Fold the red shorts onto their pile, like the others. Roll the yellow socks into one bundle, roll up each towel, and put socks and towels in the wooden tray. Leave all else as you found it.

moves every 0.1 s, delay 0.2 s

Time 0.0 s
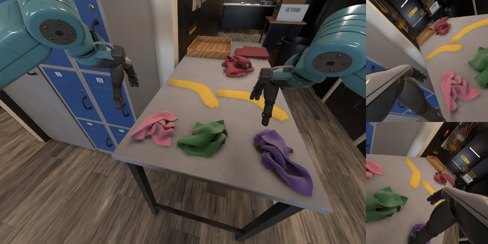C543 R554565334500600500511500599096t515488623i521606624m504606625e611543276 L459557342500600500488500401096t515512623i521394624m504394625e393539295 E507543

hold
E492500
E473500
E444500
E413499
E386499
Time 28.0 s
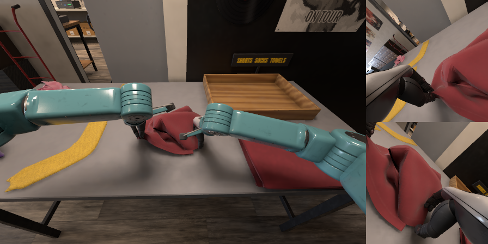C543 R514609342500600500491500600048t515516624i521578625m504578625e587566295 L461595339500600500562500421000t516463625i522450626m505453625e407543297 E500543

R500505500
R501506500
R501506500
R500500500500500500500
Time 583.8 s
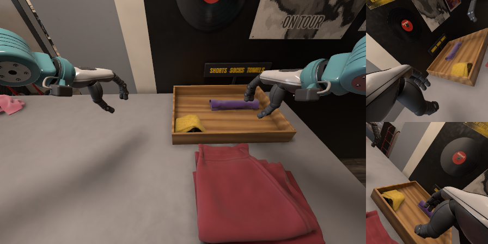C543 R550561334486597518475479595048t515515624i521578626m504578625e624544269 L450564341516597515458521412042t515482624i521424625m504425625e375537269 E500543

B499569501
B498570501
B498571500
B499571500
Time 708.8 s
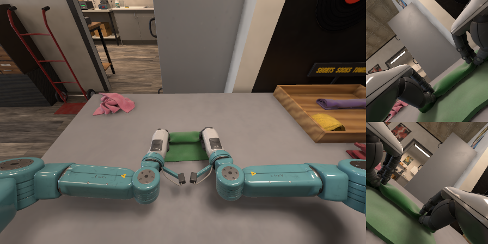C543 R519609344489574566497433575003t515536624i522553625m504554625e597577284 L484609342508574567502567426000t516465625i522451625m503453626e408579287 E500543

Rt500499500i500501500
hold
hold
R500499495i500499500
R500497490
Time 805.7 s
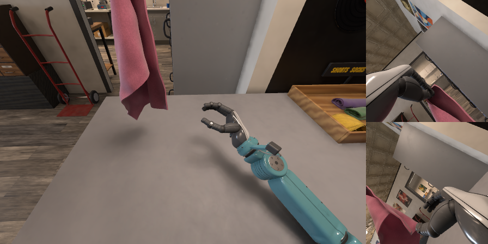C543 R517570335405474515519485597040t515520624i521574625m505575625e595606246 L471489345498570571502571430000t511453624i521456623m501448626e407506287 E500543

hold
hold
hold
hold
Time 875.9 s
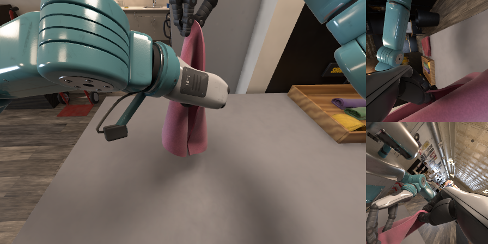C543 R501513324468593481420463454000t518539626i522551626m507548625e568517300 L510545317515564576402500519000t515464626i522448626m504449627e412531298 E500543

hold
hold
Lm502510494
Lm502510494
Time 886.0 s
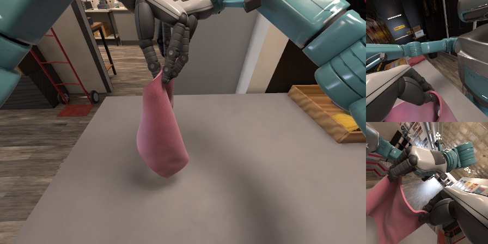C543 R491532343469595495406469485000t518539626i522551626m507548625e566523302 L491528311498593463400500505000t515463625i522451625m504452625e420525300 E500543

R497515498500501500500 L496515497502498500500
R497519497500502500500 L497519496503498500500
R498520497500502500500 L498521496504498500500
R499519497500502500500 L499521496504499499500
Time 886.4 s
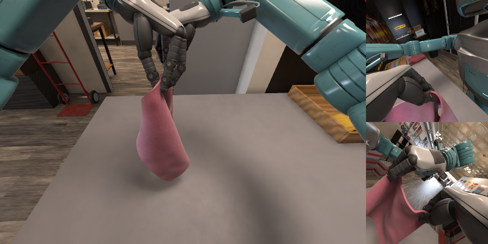C543 R490538343469595495406469486000t518539626i522551626m507548625e569527302 L490534309499594465400500503000t515463625i522451625m504452625e416529299 E500543

R501518497500502500500 L501521496504500499500
R504518497500502500500e514509499 L504521496504500500500
R508517497e516508498 L508520496505500500500e495506498
R510515497500501501500e518510496 L510519496505500500500
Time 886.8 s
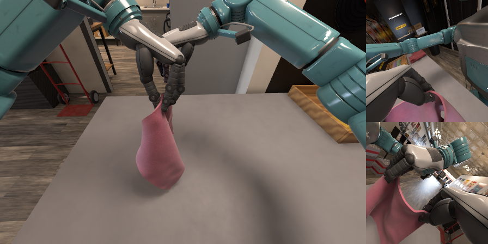C543 R490546341469595497406469489000t518539626i522551626m507548625e575532302 L491544308500596471400500502000t515463625i522451625m504452625e412534299 E500543

R511514498500502502500 L511517497505500500500
R512514498 L513517497504500500500
R512513498499501501500 L514517498505500500500
R511512498 L513518499505500500500
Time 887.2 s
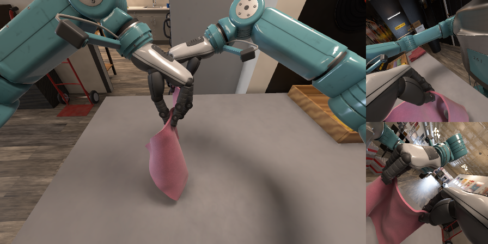C543 R495552340468595497406467491000t518539626i522551626m507548625e582536301 L496552307500598478400500502000t515463625i522451625m504452625e412537299 E500543

R512511499500501501500 L513517499505500500500
R513510499 L515516499506500499500
R514509499500500501500 L516516499506500499500
R513509499500500502500 L515515500506499500500
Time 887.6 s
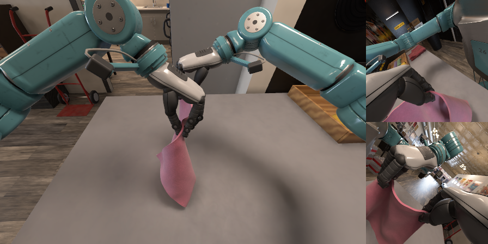C543 R500557339466594497406466492000t518539626i522551626m507548625e588540299 L502559306500599486400500502000t515463625i522451625m504452625e414539300 E500543

R513509499 L515515500506499500500
R514509499499500501500 L516515499506500500500
R514508499499500502500 L516515499506500500500
R513508499e512504493 L516515499506500500500
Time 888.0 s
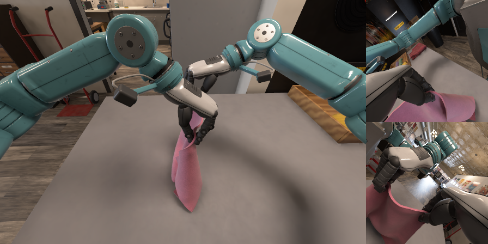C543 R505560339464593497407464492000t518539626i522551626m507548625e591543297 L508565307500600494400500501000t515463625i522451625m504452625e417541301 E500543

R513507499500500501500 L516515500506500499500
R513507499500501501500 L516515501506500499500
R513508499500500502500 L515516502506500500500
R513508500 L515515502506500500500e511501502
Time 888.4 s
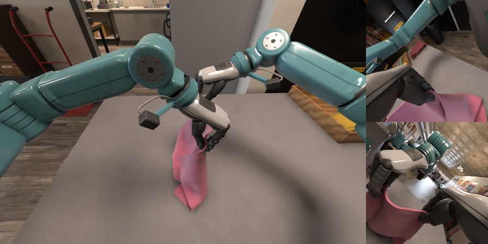C543 R511564339462593497408462493000t518539626i522551626m507548625e596546295 L515572307500600503400500501000t515463625i522451625m504452625e421543302 E500543

R512508500500500501500 L515515502506500500500e511501502
R512507499 L515515502506500500500e512503502
R513507499500500501500 L516515503506500500500
R513506500500500502500 L516515504506500499500
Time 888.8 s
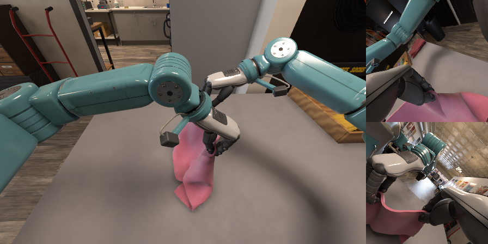C543 R517567338460592497409460493000t518539626i522551626m507548625e601549291 L522579308500599513400500501000t515463625i522451625m504452625e428544303 E500543

R513506499 L516515504507500499500
R513505499499500501500 L515514504507500500500
R513505500499500501500 L516514504507500500500
R512505501500500501500 L517514505508500500500
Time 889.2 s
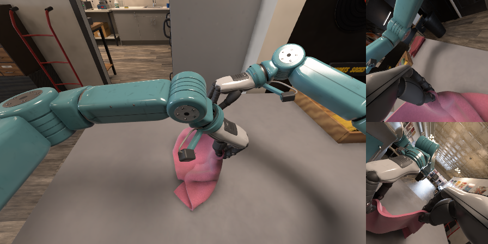C543 R522570338459591497409458493000t518539626i522551626m507548625e604551289 L528585310500598521400500502000t515463625i522451625m504452625e432546304 E500543

R512504500500500501500 L516513506508500500500
R512503499 L516511506508500499500
R510502500500500501500 L513510506507500499500
R507502501 L509507504505500500500
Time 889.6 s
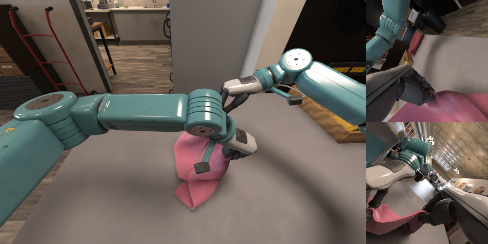C543 R528572338457590497410457493000t518539626i522551626m507548625e607553286 L536591313500594533400500501000t515463625i522451625m504452625e440549304 E500543

R504501500 L505503502
L501501501
hold
hold
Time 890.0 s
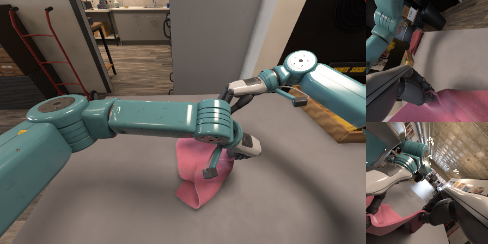C543 R530572338456590497410456493000t518539626i522551626m507548625e608554286 L539593315500593537400500501000t515463625i522451625m504452625e443550304 E500543

hold
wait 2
R502503499500500501500 L502501498
R505507499500501502500 L504503496499499500500
R509510498499502504500 L507505494498499500500
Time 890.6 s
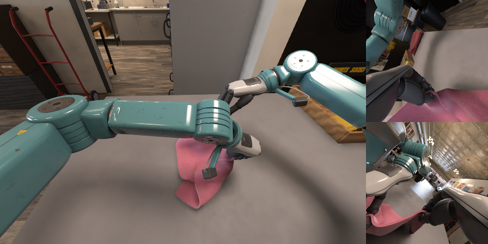C543 R530572338456590497410456493000t518539626i522551626m507548625e608554286 L539593314500593537400500501000t515463625i522451625m504452625e443550304 E500543

R512512497499502505500e510507489 L508506492497498500500
R513513496500502505500 L509507491497498500500
R512513496500502505500 L509506491497498499500
R512513496500502505500 L509506491497498499500
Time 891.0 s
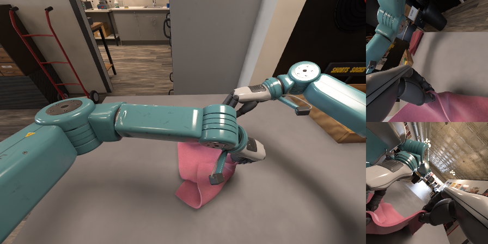C543 R534578337450587498413450496000t518539626i522551626m507548625e612557281 L542596311500594533400500499000t515463625i522451625m504452625e447552303 E500543

R513513496500502505500 L508506491496498500500
R513513496500502505500 L509506490496498500500
R513512496500502504500 L509505491496498500500
R513512496500502504500 L509505491496498500500
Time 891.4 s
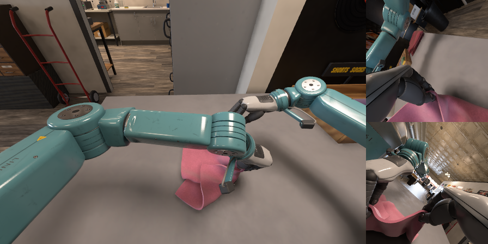C543 R539582335445583499417445498000t517539626i522551626m507548625e615561277 L545598307499596529400500496000t515463625i522451625m504452625e450554302 E500543

R513511496500502504500 L509505491496498500500
R510510497499501503500 L507504492496499500500
R507507498499501502500 L505503495497499499500
R504503499 L502502498
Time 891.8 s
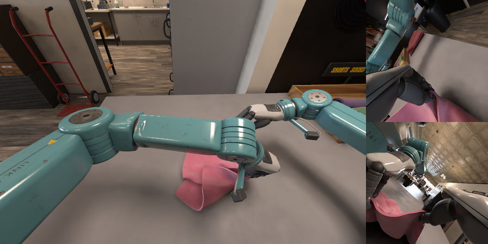C543 R544587334440580501420440501000t517539626i522551626m507548625e618564272 L549601303498597523400500493000t515463625i522451625m504452625e454556301 E500543

hold
R500500500
hold
Li496523488
L501499500t503473488i497514493m501504497
L502498500t501493496i499496500m501492500
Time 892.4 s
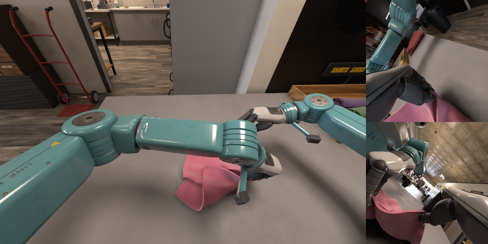C543 R546588333439579501421439502000t517539626i522551626m507548625e618565270 L550601302499598521400501493000t515463625i522451625m504452625e455557301 E500543

Lt500507499i499491499m501488500
Lt500510499i499484500m500486500
Lt500512500i499485499m500487501
Lt500506500i499491500m500493501
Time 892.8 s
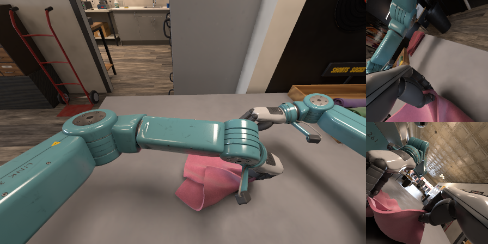C543 R546588333439579500421439502000t517539626i522551626m507548625e618565270 L551601302499598521400501493006t515464624i521445625m504443625e455557301 E500543

Lt500501500i500498500m500498500
Li500502500m500501500
L501498499i500502500
L503491498e504491501
L505484497
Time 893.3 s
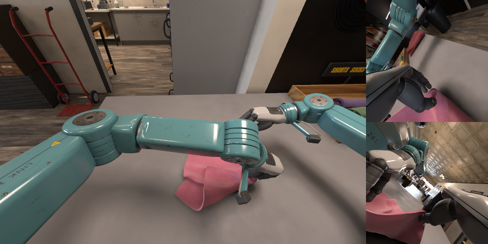C543 R546588333439579500421439501000t517539626i522551626m507548625e618565270 L551601302499598521400501493023t515472624i521434625m504434625e455557301 E500543

R500500500 L504481497499498501500
L501480498497497501500e502481502
L498479499495495500500e499476503
L497480500494493500500e497476502
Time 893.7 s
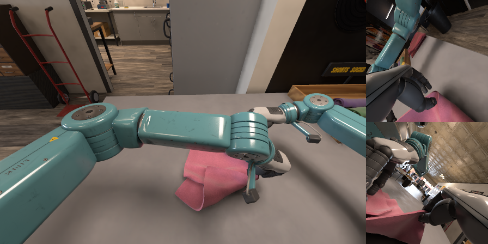C543 R545588333439579500421439501000t517539626i522551626m507548625e618565270 L552594301498598520400500491022t515472624i521435625m504435625e458550301 E500543

L498488500496495500500e498485501
hold
hold
hold
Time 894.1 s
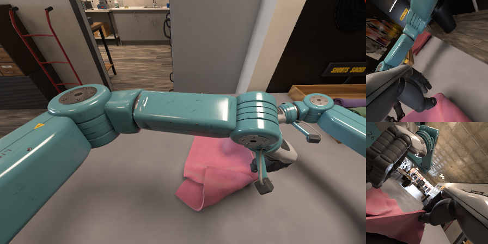C543 R545588333439579501421439501000t517539626i522551626m507548625e618565270 L551587301497599514401499484022t515472624i521435625m504435625e457543302 E500543

L494497502499497500500t500504500i500496500m500496500
L488495504498493500500t500505500i500495500m500495500e489490502
L481493505497489499500e483482503
L477491506496486499500e480485503
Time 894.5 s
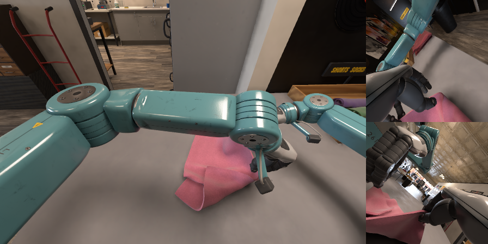C543 R545588333439579501421439501000t517539626i522551626m507548625e618565270 L550587301497599513402499481026t515474624i521433625m504433625e455542303 E500543

L475491508496485499500e479492503
L476492509496485500500
L477494510495485500500
L477495510495485499500
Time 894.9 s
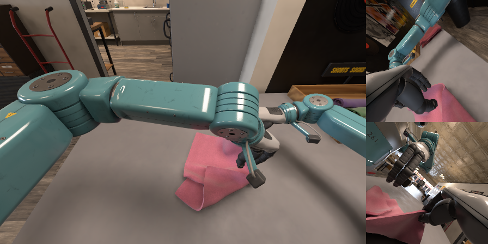C543 R545589333439579500421439502000t517539626i522551626m507548625e618565270 L540583304496600506408499461032t515476624i521430625m504430625e446537304 E500543

L477496511495485499500
L478497511495485499500
L479498511495485499500
L479498512495485500500
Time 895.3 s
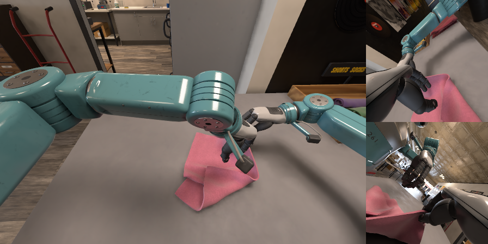C543 R545588333439579501421439501000t517539626i522551626m507548625e618565270 L531581307497600499417497444032t515477624i521430625m504430625e439537304 E500543

L480499513495486499500
L481500513495486499500
L481501513495485499500
L481502514495485499500
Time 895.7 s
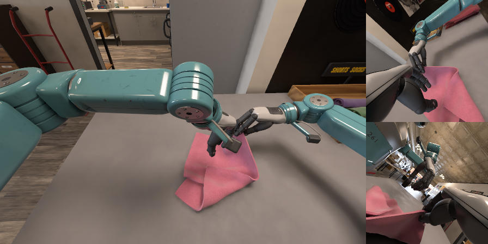C543 R545588333439579501421439502000t517539626i522551626m507548625e618565270 L521580313501600490434493425032t515477624i521430625m504430625e430538304 E500543

L482504515494486498500
L482506516494486498500
L483507517495485498500
L484508518495485498500
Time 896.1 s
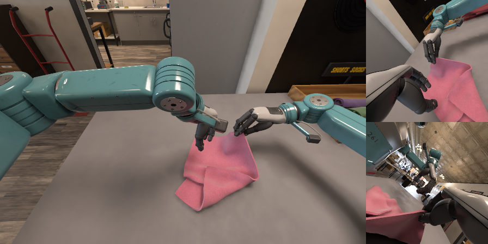C543 R545588333439579500421439502000t517539626i522551626m507548625e618565270 L513582319506598482451487414032t515477624i521430625m504430625e424540303 E500543

L484509519494486498500
L484510519494486498500
L485511520495485498500
L486512519495486497500
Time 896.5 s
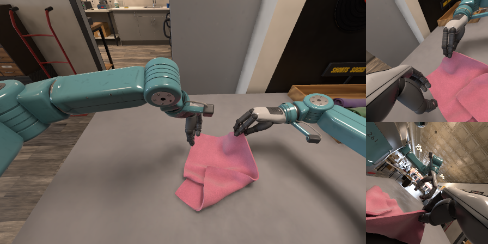C543 R545588333439579500421439502000t517539626i522551626m507548625e618565270 L506585327514596476471481406032t515477624i521430625m504430625e420543302 E500543

L489511516495489498500
L492508511497492498500
L496504506499496499500
hold
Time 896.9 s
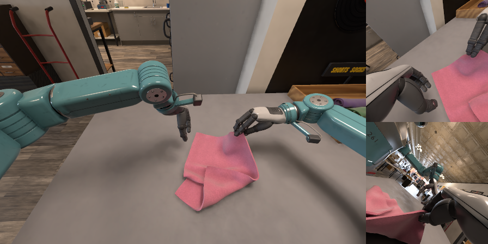C543 R545588333439579500421439502000t517539626i522551626m507548625e618565270 L501590334522593472488474404032t515477624i521430625m504430625e417547301 E500543

hold
hold
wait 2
R499500500
R498500500 L498500500 B500498500
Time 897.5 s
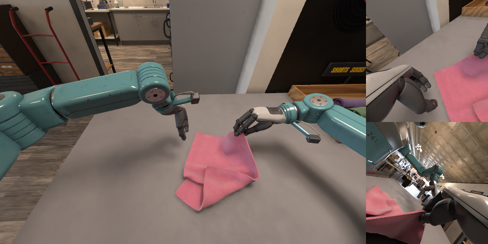C543 R545588333439579500421439502000t517539626i522551626m507548625e618565270 L500590335523593472490474404032t515477624i521430625m504430625e417547301 E500543

R497500500 L497500500 B500497500
R496500500 L496500500 B500495500
R494500500 L494500500 B500494500
R493500500 L493500500 B500493500
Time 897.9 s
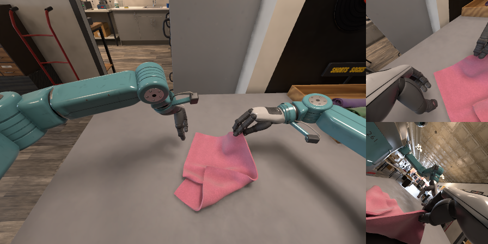C543 R544588333439579500421439501000t517539626i522551626m507548625e618565270 L500590335523593472490474404032t515477624i521430625m504430625e416547301 E500543

R492500500 L492500500 B500492500
R491500500e499498503 L490500500 B500491500
R490500500 L489500500 B500490500
R488500500 L489500500 B500489500
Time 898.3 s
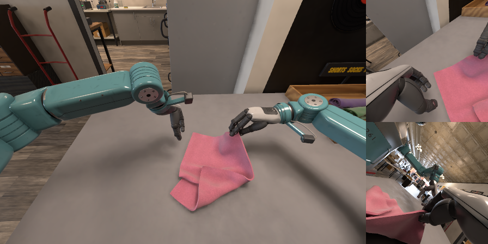C543 R541588333439579500421439501000t517539626i522551626m507548625e617565272 L496590335523593472490474404032t515477624i521430625m504430625e413547299 E500543

R487500500 L488500500 B500488500
R487500500 L487500500 B500488500
R486500500 L486500500 B500487501
R485500500 L485500500 B500486501
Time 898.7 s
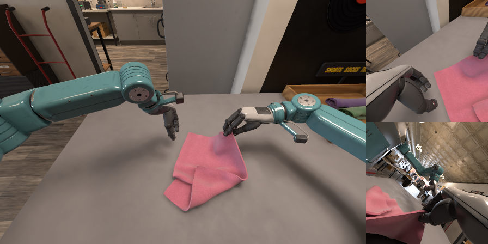C543 R536588333439579500421439502000t517539626i522551626m507548625e616565273 L491590335523593472490474404032t515477624i521430625m504430625e409547298 E500543

R485500500 L485500500 B500485500
R485500500 L485500500 B500484500
R484500500 L484500500 B500484500
R483500500 L483500500 B500484500
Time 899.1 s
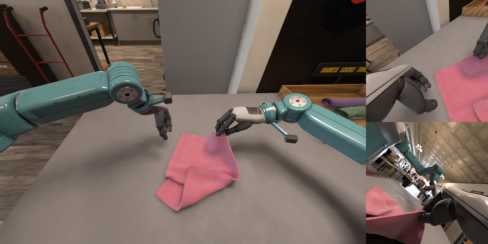C543 R529588333439579500421439502000t517539626i522551626m507548625e613567275 L484590335523593472490474404032t515477624i521430625m504430625e403548295 E500543

R483500500e494499506 L483500500e487496492 B500484500
R483499500e494498506 L483500500 B500484500
R483500500e493500507 L483500500 B500484500
R483500500 L483501500 B500484500
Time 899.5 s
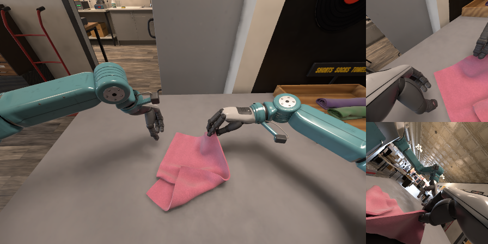C543 R521589333439579500421439501000t517539626i522551626m507548625e610567278 L476590335523593472490474404032t515477624i521430625m504430625e397547291 E500543

R483500500 L483500500 B500484500
R484500500 L483499500 B500484500
R484500500 L484500500 B500484500
R485500500 L485501500 B500485501
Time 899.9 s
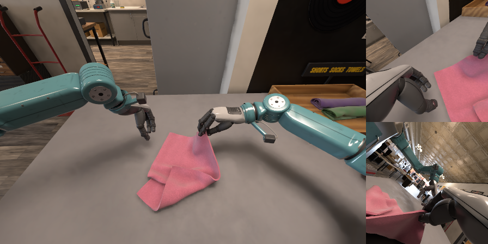C543 R514589333439579500421439501000t517539626i522551626m507548625e607568281 L469590335523593472490474404032t515477624i521430625m504430625e392547287 E500543

R486500500 L485500500 B500486501
R486500500 L485500500 B500487500
R486500500 L487500500 B500487500
R487500500 L488500500 B500488500
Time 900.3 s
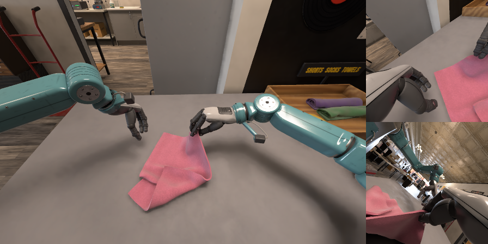C543 R508589333439579500421439501000t517539626i522551626m507548625e604568283 L463590335523593472490474404032t515477624i521430625m504430625e388547285 E500543

R489499500 L489500500 B500489500
R489499500e495498505 L489500500 B500490500
R490500500e496497504 L490500500 B500491500
R492501500 L492500500 B500492500
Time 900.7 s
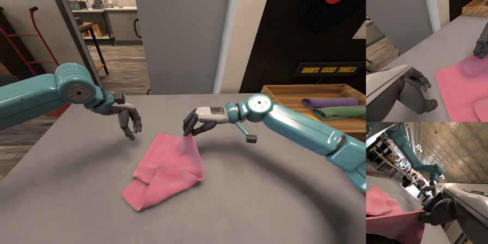C543 R502588333439579500421439501000t517539626i522551626m507548625e601568286 L457590335523593472490474404032t515477624i521430625m504430625e385547281 E500543

R493500500 L493500500 B500493500
R494500500 L494500500 B500494500
R495500500 L495500500 B500495500
R497500500 L496500500 B500496500
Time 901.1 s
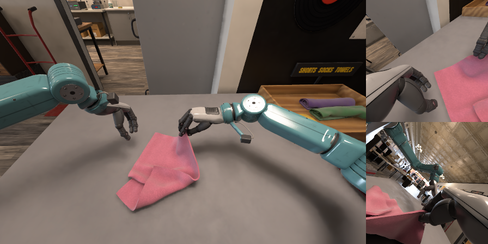C543 R499589333439579500421439502000t517539626i522551626m507548625e599568287 L454590335523593472490474404032t515477624i521430625m504430625e383547279 E500543

R498500500
L499500500
hold
hold
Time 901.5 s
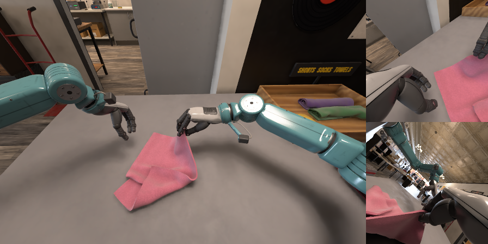C543 R498589333439579500421439501000t517539626i522551626m507548625e599568288 L453590335523593472490474404032t515477624i521430625m504430625e383547278 E500543

L500500500
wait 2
R500497503500501499500 L503501503499502499500t500499500i500499500
R499494506500503497500 L506501507498505497500t501495500i500502500m500502500
R498491508500505495500 L508502512498508496500t500499500i500501500m500501500
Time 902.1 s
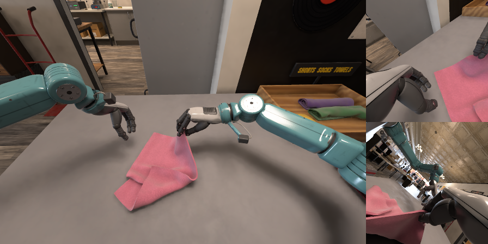C543 R498589333439579501421439502000t517539626i522551626m507548625e599568288 L453590335523593472490474404032t515477624i521430625m504430625e383548279 E500543

R498489510500506494500 L510504514497510495500t500498500
R499488512500507494500 L512505515496510495500t500502500
R498488512500507494500 L513505515496509495500
R498488511500506495500 L513505514496508494500
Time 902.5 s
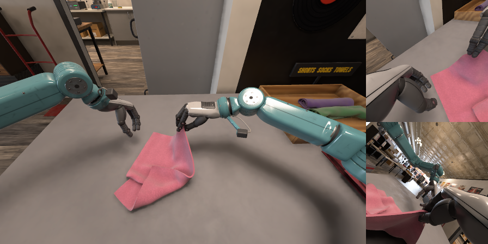C543 R498585337444583504417444507000t517540626i522551626m507548625e599562290 L456591339525591466478471407028t515474624i521431625m504431625e386549282 E500543

R498489510499506495500 L513506514496508494500
R498490510499507495500 L513507514496507495500
R497489510499507495500 L513508513495506495500
R497489510499506495500 L513508512495506495500
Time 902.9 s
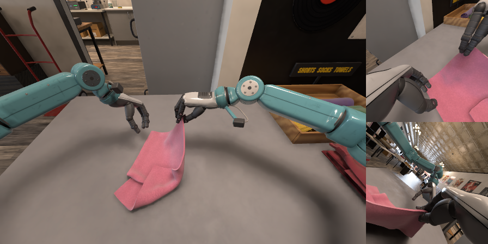C543 R497580342452587508414451515000t517540626i522551626m507548625e598554293 L462594345527586457463468413030t515476624i521431625m504431625e394552289 E500543

R497490509499506496500e494479505 L513508512496506496500
R498493507499505497500e496483503 L511507510497504497500
R499494505500503498500e497489502 L508505506497502498500
L503503503498501499500
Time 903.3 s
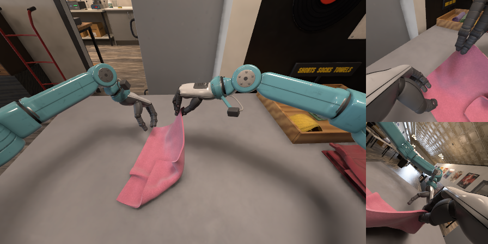C543 R496576346459591511413457524000t517539626i522551626m507548625e595545295 L468597350528581448453464419030t515476624i521431625m504431625e405555295 E500543

hold
hold
L500500500
hold
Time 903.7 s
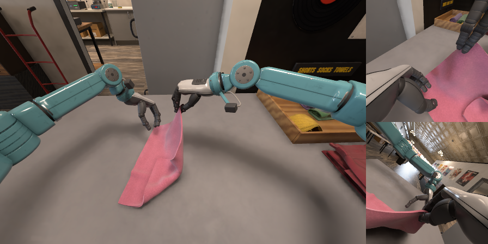C543 R496575347461591512413459527000t517539626i522551626m507548625e594542296 L470598352529578445450463422030t515476624i521431625m504431625e409555297 E500543

hold
hold
hold
hold
